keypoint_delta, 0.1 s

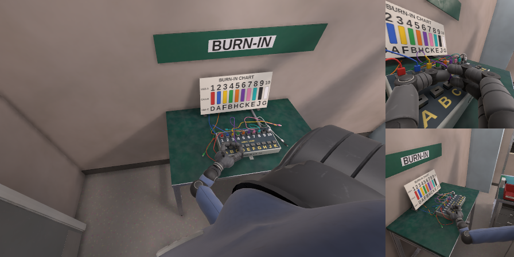R 262 866 597, 65 -1 76, 76 -8 -65, 0, tips 0 -11 158, 15 4 159, -15 12 162. Base. Head -35 50. Camera 951, 0 77 64, 100 0 0

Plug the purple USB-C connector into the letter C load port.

R501501501496500504503499498t500504498i500497498m500492495 B500500500 E501500
